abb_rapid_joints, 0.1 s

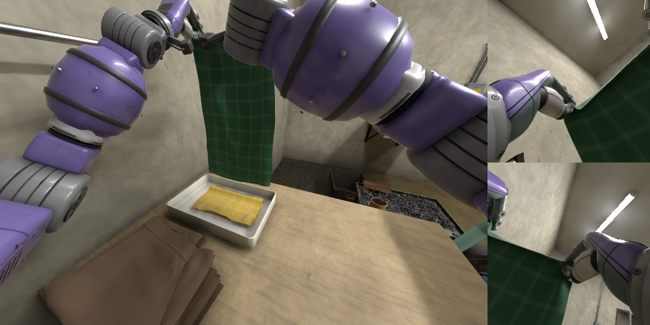R joints 137 9 -69 81 -7 -76 68, 680 20 566, 96 -12 -24, 24 -3 97, 0, tips 19 46 121, 22 56 126, 4 48 123, -12 47 121. L joints 118 31 -34 79 19 -36 33, 740 203 567, 96 -12 -24, -24 3 -97, 0, tips 17 -48 121, 22 -55 126, 4 -50 125, -12 -47 121. Torso joints 332. Base. Head 7 26. Camera 204 11 444, 89 11 -43, 12 -99 0
T_ROB_R: MoveAbsJ [137.3,9.1,-68.6,81.5,-7.4,-75.8,68.3], vmax, fine, tool0;
T_ROB_R: g_MoveTo 0.0;
T_ROB_R: Set_thumb [19.0,45.9,121.3];
T_ROB_R: Set_index [22.4,56.1,126.3];
T_ROB_R: Set_middle [4.4,47.7,122.6];
T_ROB_R: Set_ring [-12.2,47.1,121.2];
T_ROB_L: MoveAbsJ [118.1,30.6,-34.3,79.4,18.6,-36.2,32.5], vmax, fine, tool0;
T_ROB_L: g_MoveTo 0.0;
T_ROB_L: Set_thumb [16.5,-47.7,121.4];
T_ROB_L: Set_index [22.2,-55.1,126.5];
T_ROB_L: Set_middle [4.4,-49.9,124.7];
T_ROB_L: Set_ring [-12.5,-47.0,121.2];
Set_torso [332.0];
Set_base [0.0,0.0,0.0];
Set_head [6.9,25.7];

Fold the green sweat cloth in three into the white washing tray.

T_ROB_R: Set_thumb [19.0,66.9,110.2];
T_ROB_R: Set_index [19.4,35.4,116.9];
T_ROB_R: Set_middle [4.5,45.1,121.1];
T_ROB_R: Set_ring [-12.2,47.0,121.2];
T_ROB_L: Set_thumb [18.9,-68.4,110.3];
T_ROB_L: Set_index [19.4,-33.8,117.1];
T_ROB_L: Set_middle [4.9,-42.6,120.4];
T_ROB_L: Set_ring [-12.5,-47.6,121.2];
Set_base [-0.3,-0.1,0.0];
